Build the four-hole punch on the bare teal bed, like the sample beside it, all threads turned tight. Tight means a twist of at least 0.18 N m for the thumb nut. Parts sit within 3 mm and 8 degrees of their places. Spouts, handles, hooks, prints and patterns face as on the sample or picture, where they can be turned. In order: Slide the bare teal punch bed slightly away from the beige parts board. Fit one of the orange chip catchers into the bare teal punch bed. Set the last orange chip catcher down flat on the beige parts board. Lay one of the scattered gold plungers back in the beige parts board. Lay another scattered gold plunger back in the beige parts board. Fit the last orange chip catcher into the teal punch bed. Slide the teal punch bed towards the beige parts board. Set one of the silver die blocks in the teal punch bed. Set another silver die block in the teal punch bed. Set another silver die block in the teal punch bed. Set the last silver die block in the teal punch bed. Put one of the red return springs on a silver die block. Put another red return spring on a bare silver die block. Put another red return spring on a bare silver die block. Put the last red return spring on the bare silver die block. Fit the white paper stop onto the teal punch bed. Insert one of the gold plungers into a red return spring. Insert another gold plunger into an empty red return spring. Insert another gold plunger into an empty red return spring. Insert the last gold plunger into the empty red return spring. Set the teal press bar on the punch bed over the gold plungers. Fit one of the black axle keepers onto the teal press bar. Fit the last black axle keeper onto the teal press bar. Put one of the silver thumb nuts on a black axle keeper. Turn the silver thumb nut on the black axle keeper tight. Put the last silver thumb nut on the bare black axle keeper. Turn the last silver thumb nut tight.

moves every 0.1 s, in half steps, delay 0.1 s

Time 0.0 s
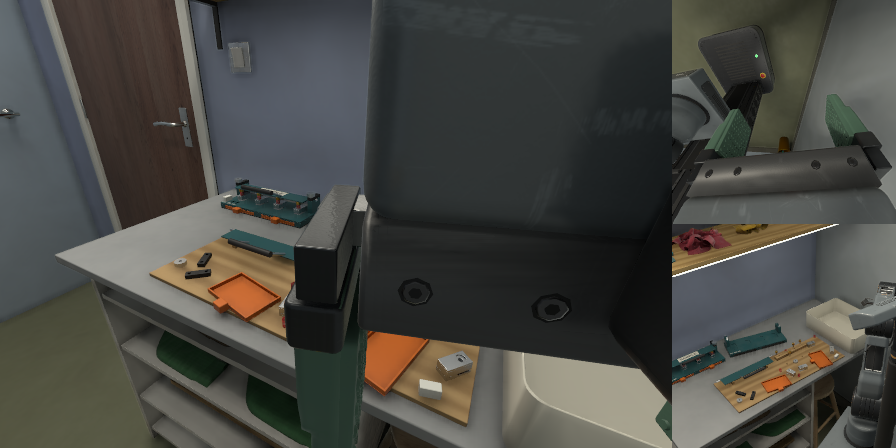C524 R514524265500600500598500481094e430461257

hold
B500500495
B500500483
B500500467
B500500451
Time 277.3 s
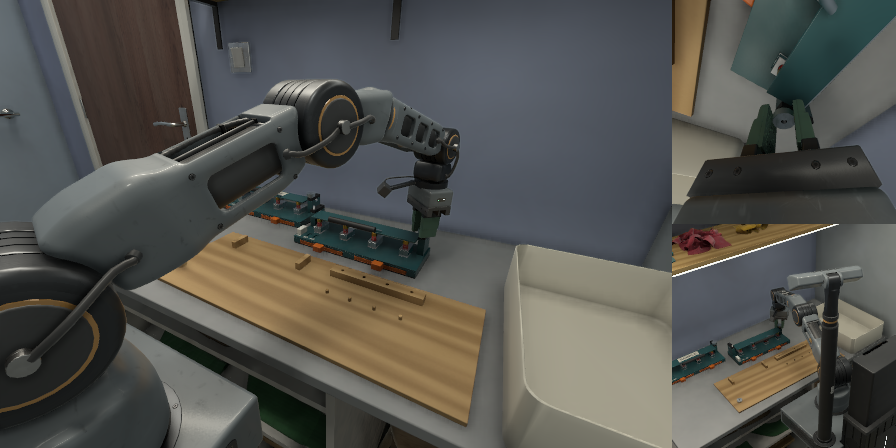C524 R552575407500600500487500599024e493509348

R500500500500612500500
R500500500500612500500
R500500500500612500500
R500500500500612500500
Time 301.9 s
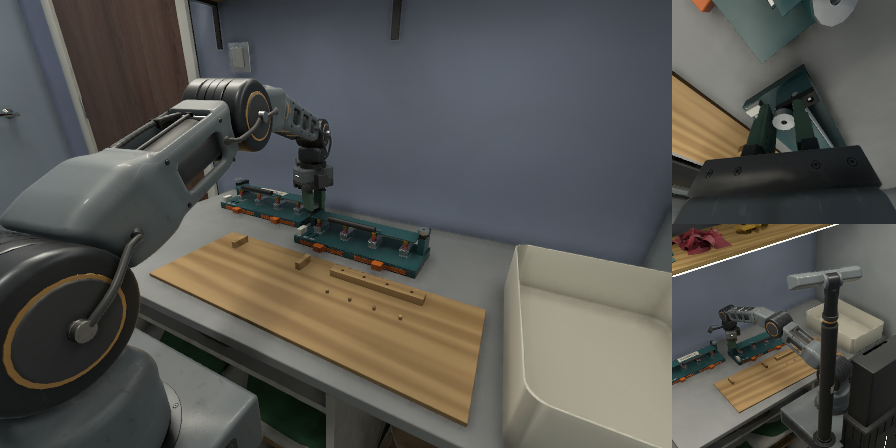C524 R487575446500600500587500550024e463509366

R500496497500612500500
R500496497500610500500
R500496497500612500500
R500496497500614500500
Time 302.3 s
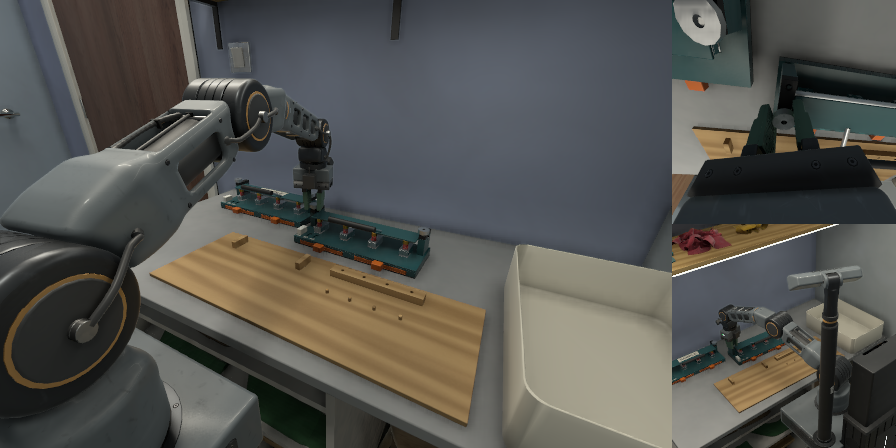C524 R488575446501600500595499469024e463509366

R500496497500612500500
R500496497502612501500
R500496497502610501500
R498496499500612500500
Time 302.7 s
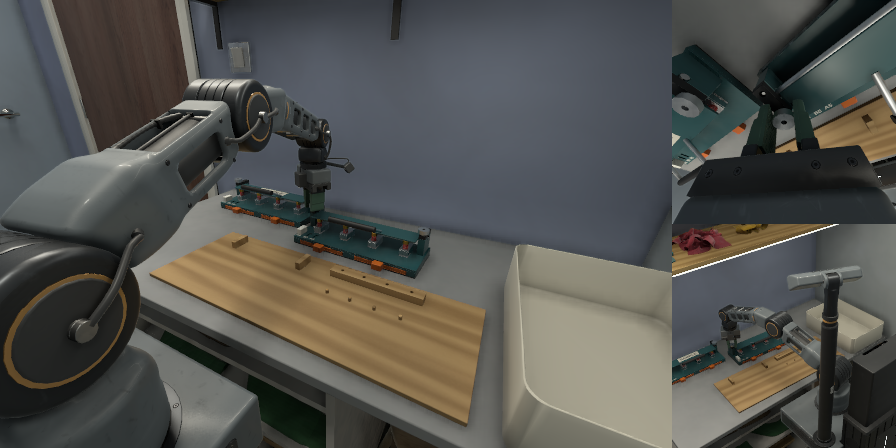C524 R488575446501600500541499409024e463509366

R498496499500612500500
R500496500502612501500
R500496500502612501500
R500496500500612500500
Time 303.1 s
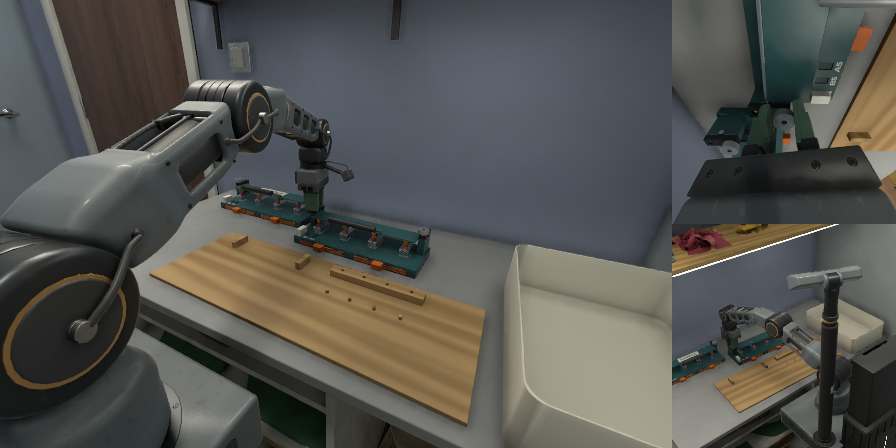C524 R488575446500600499460500408024e463509366

R500496500500612500500
R500496500500612500510
R500496500500610500509
R500496500500604500500
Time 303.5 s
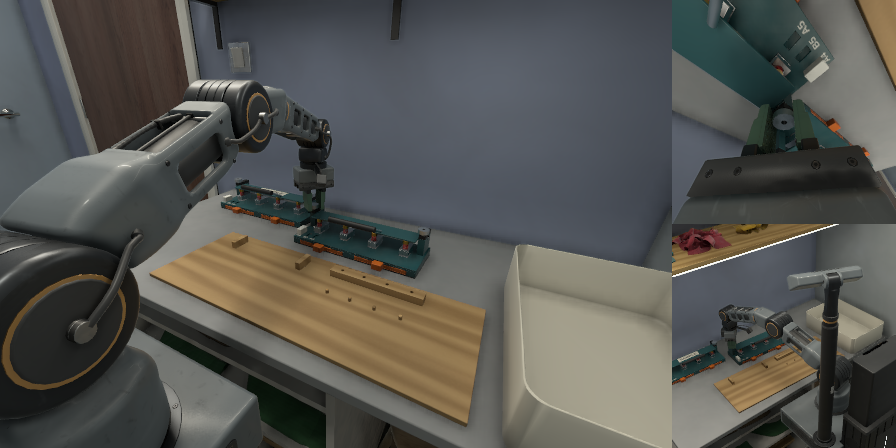C524 R488575446500600499405500469024e463509366

R500496500500564500500
R498502499500524500500
R500502500
hold
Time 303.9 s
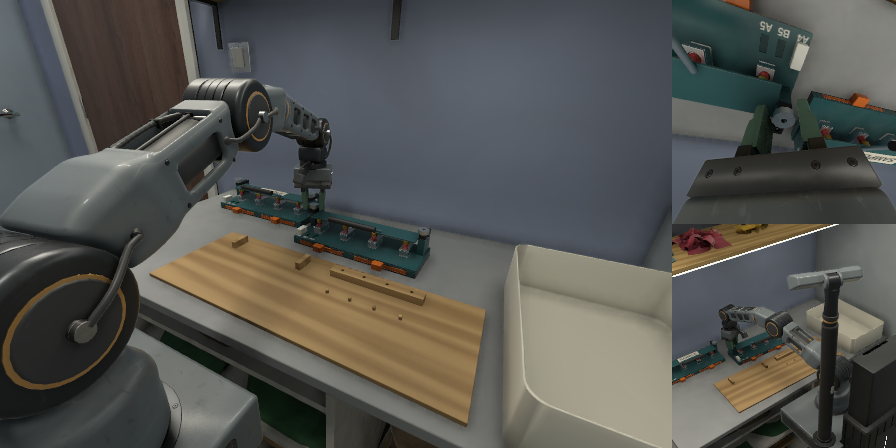C524 R487575446500600500400500508033e463509366

R501500498
hold
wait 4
R500502500
hold
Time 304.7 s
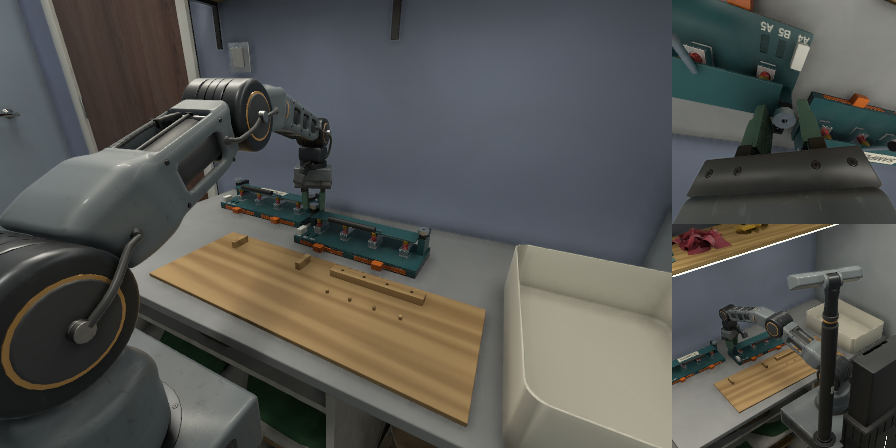C524 R488575446500600500400500508033e463509366

hold
hold
R500500500500454500500
R500500500500408500500
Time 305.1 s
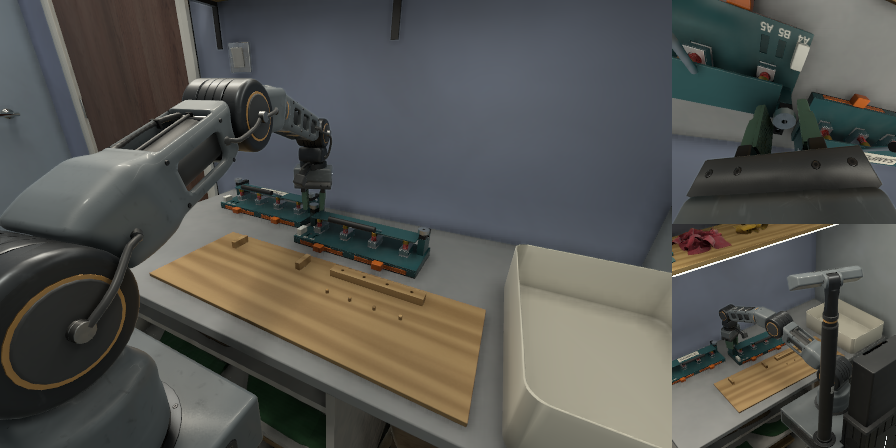C524 R488575446500600500400500504033e463509366

R500500500500390500500
R500500500500388500500
R500500500500388500500
R500500500500390500500
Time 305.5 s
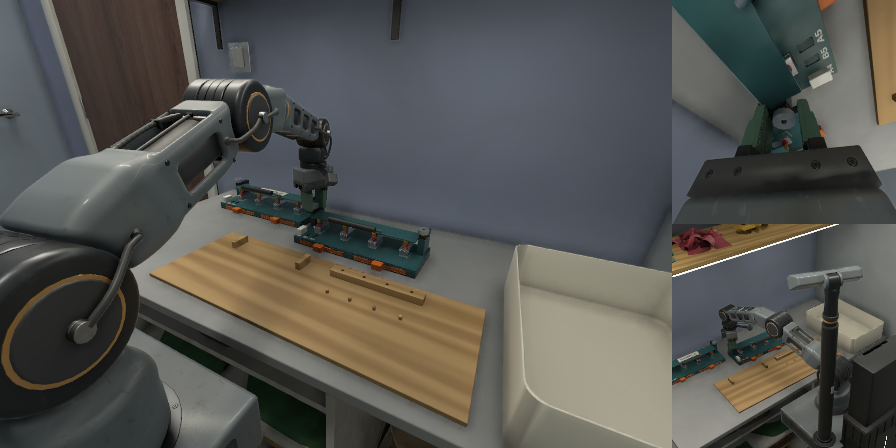C524 R488575446500600500429500430033e463509366

R500500500500388500500
R500500500500388500500
R500498500500386500500
R500498500500390500500
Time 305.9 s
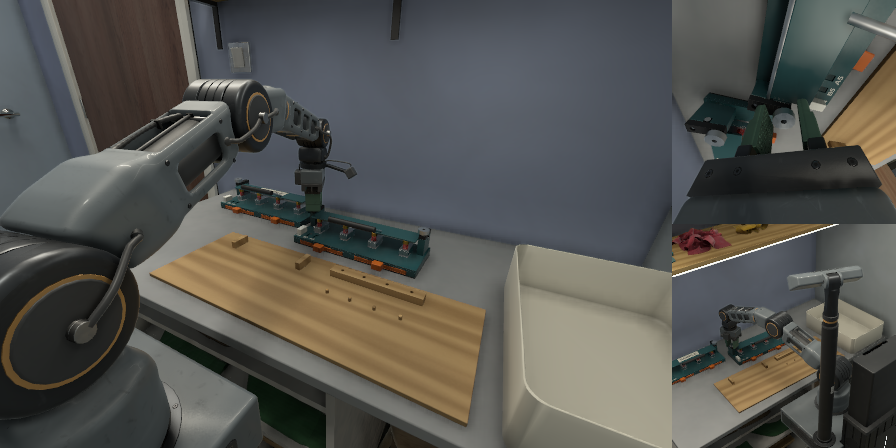C524 R488575446500600500505500400033e463509366

R500500500500390500500
R500500500500388500500
R500500500500388500500
R500500500500390500500
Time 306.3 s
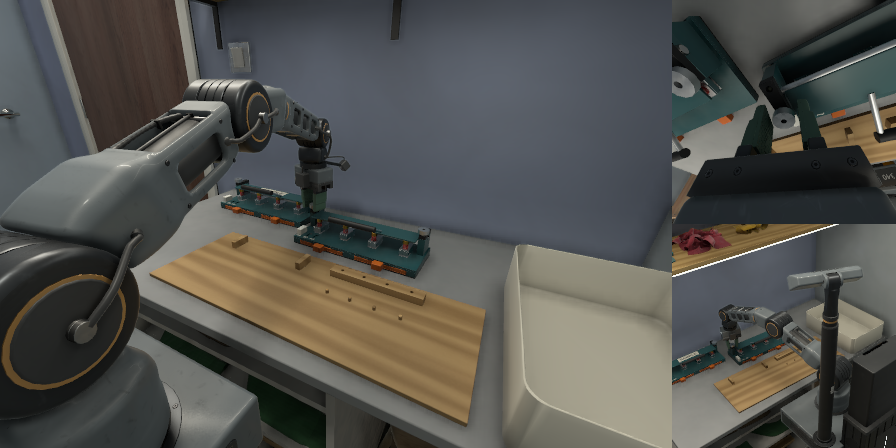C524 R487575446500600500583500444033e463509366

R500500500500388500500
R500500500500390500500
R501500498500388500500
R501500498500388500500
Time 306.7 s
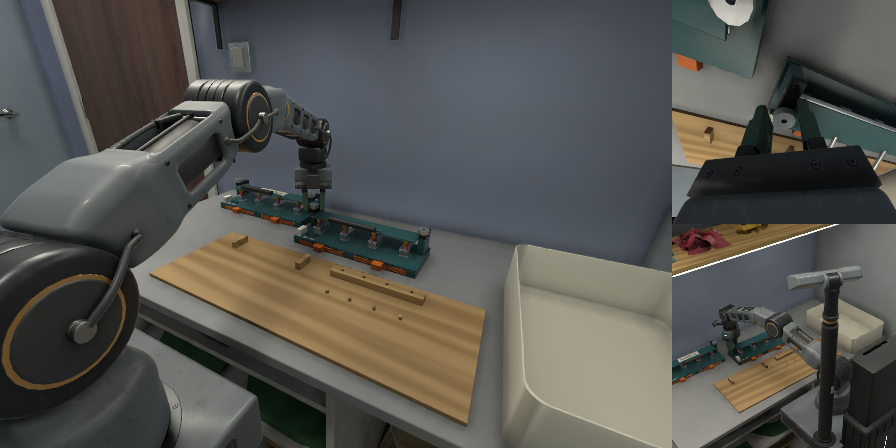C524 R488575446500600500597500524033e463509366

R500500500500388500500
R500500500500388500500
R500500500500388500500
R500500500500388500500
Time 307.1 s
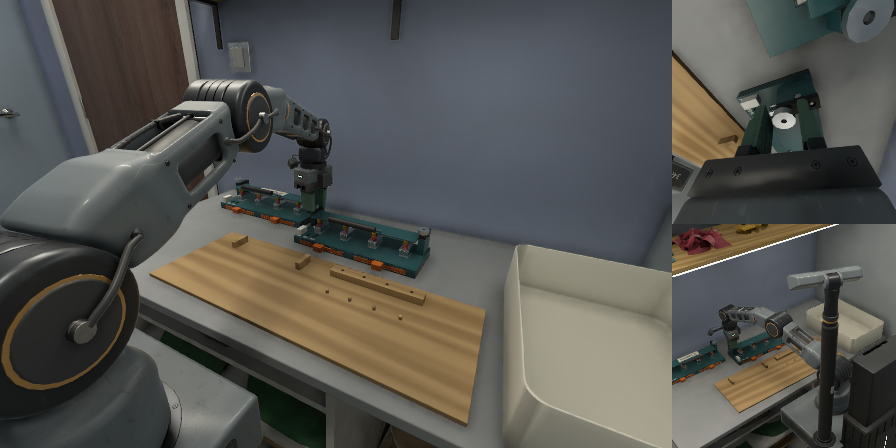C524 R488575446500600500556500583033e463509366

R500500500500390500500
R500500500500390500500
R500498500500388500500
R500500500500388500486
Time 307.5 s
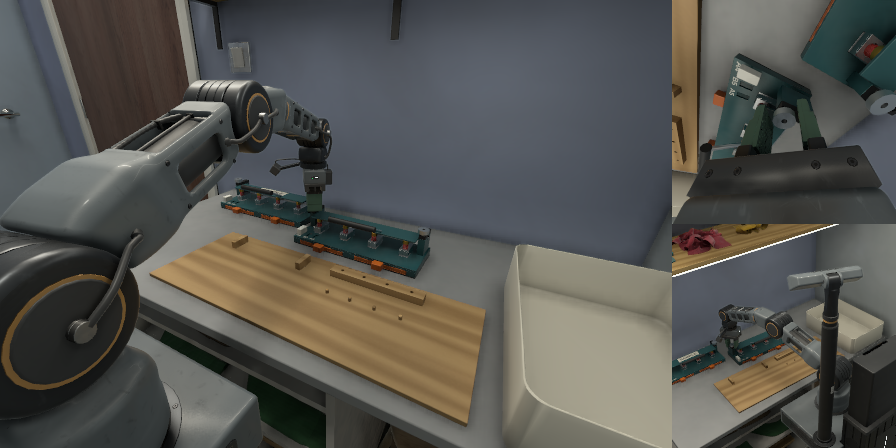C524 R488575446500600499477501597033e463509366

R500500500500388500500
R500500500500396500500
R500500500502434501500
hold
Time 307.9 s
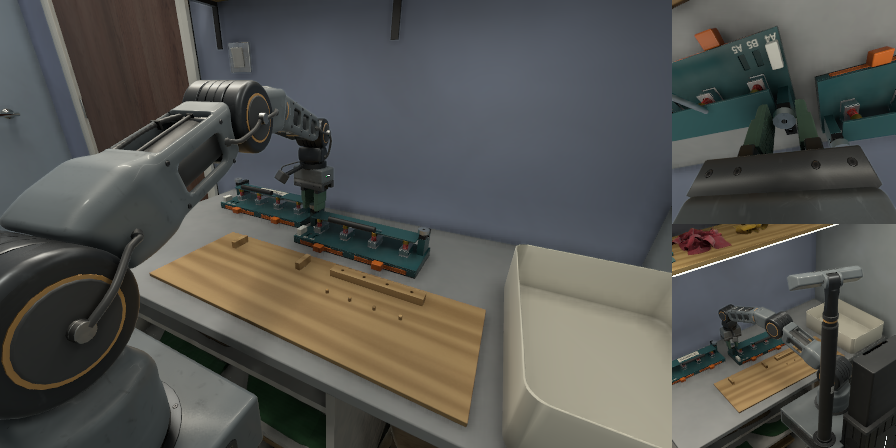C524 R488575446500600499415501553025e463509366

R500500500500496500500
hold
hold
hold
R500500500500548500500
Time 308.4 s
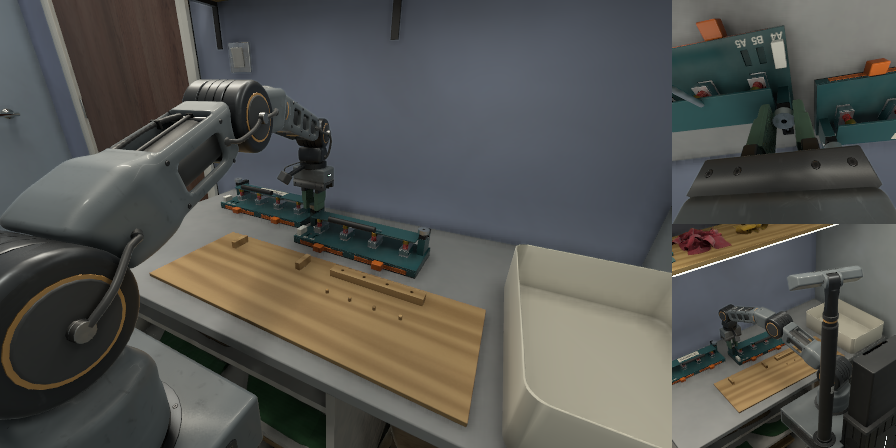C524 R487575446500600500413500549024e463509366

R500500500500594500500
R500500500500608500500
R500500500500610500500
R500500500500612500500
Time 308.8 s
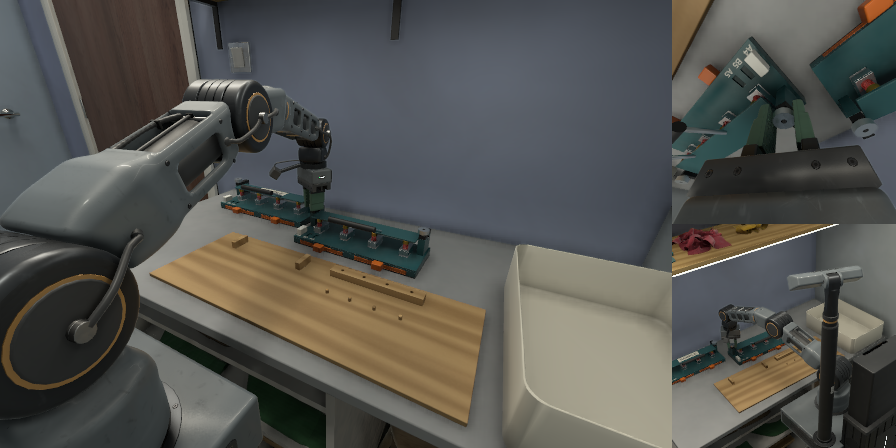C524 R487575446500600500460500592024e463509366

R500500500500612500500
R501500498500610500500
R501500498500610500500
R500498500500612500500
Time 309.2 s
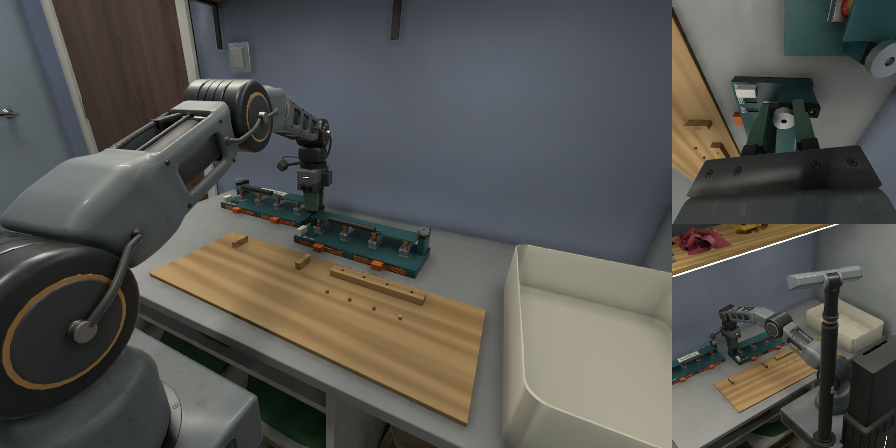C524 R487575446500600500551500586024e463509366

R500498500500612500500
R500498500500610500500
R500498500500610500500
R500498500500610500500
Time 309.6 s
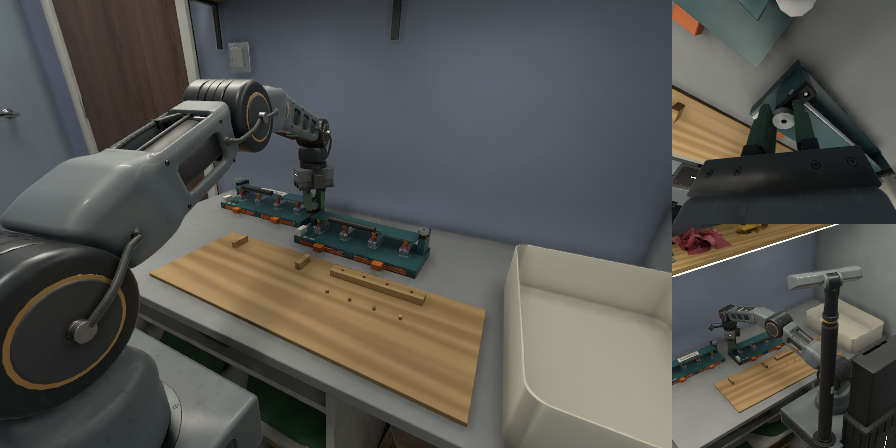C524 R487575446500600500595500530024e463509366

R500498500500612500500
R500498500500614500500
R500498500500612500500
R501498498500610500500
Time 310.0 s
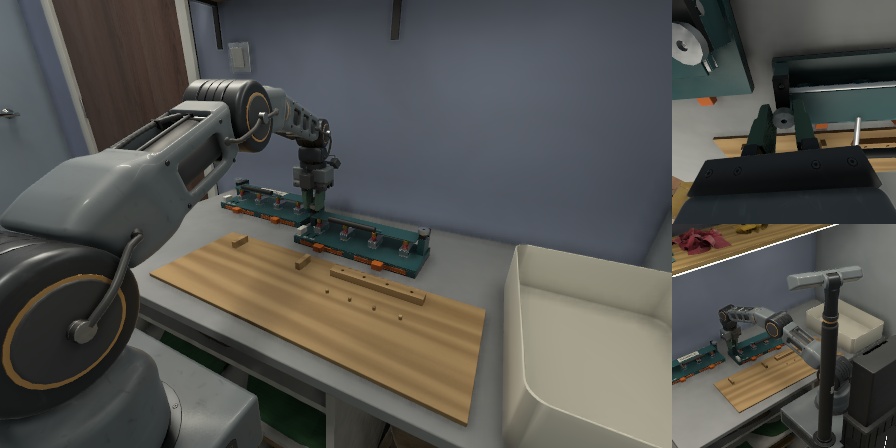C524 R487575446500600500586500449024e463509366

R501498498500610500500
R500498500500612500500
R500498500500612500500
R500498500500610500500
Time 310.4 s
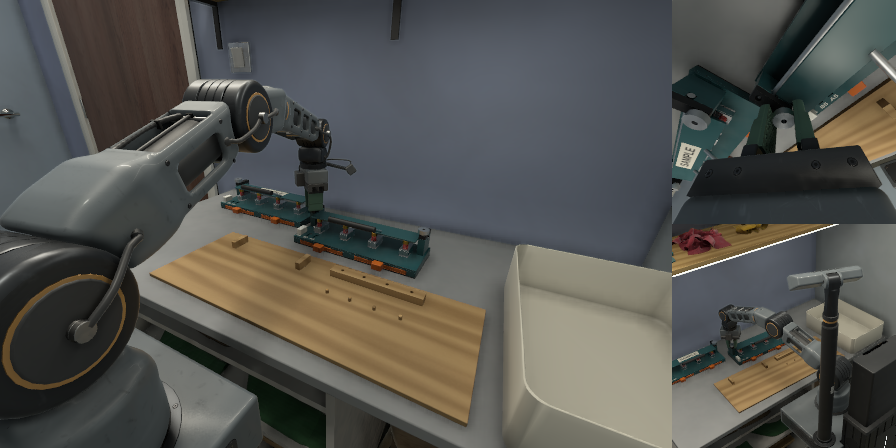C524 R488575446500600500521500402024e463509366

R500498500500612500500
R500498500500610500500
R500498500500612500500
R500498500500614500500
